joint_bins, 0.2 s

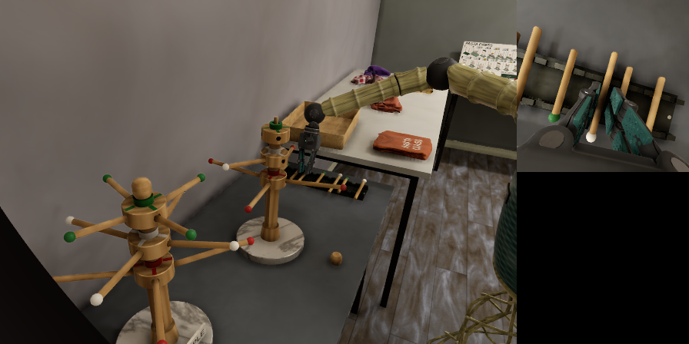R joints 94 49 62 77 -62 -62 -77, 844 -368 49, -3 31 -95, 100 6 -1, 20. Torso joints 619. Camera 330 903 756, 44 -76 -47, -86 -51 2

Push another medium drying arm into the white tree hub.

126 127 126 127 127 131 127 47 128
